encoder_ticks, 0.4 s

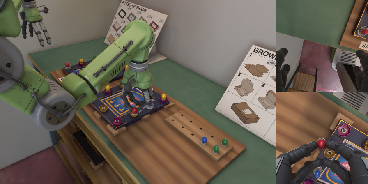R joints -2 -21 41 95 115 154 1, 406 -190 109, 1 -1 -100, -43 90 -1, 13, tips 18 -15 146, 18 14 146, -18 6 143, -18 -6 143. L joints 46 -29 79 63 60 -148 114, 336 458 168, 0 0 -100, 17 -99 0, 126, tips 18 74 147, 18 -74 147, -18 -74 147, -18 74 147. Torso joints 799. Base. Camera -29 -627 584, 59 59 -56, 73 -68 5
2029,1811,2513,3134,3352,3796,2059,13,18,-15,146,18,14,146,-18,6,143,-18,-6,143,2567,1713,2946,2765,2730,369,3345,126,18,74,147,18,-74,147,-18,-74,147,-18,74,147,799,0,0,2048

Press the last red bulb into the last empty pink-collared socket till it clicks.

1926,1756,2485,3204,3370,3779,2177,0,18,-6,143,18,0,141,-18,2,141,-18,-2,141,2567,1716,2937,2768,2725,375,3340,126,18,74,147,18,-74,147,-18,-74,147,-18,74,147,801,0,0,2048
